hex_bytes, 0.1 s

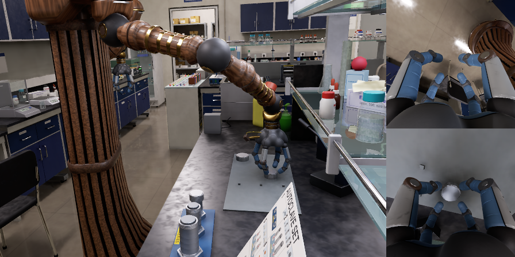R 311 556 1282, 0 100 0, 61 0 79, 65, tips 0 -42 178, 42 0 178, 0 42 179, -42 0 179. L -482 323 2151, 0 100 0, 92 0 -38, 60, tips 0 40 179, 39 0 178, 0 -39 178, -39 0 178. Base. Camera 606, -1 27 96, 100 4 0

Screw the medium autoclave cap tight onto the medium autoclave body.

802806854800800800AA6800800800800800800800800800800800800800800800800800800B22800800800800800800800800800800800800800800800
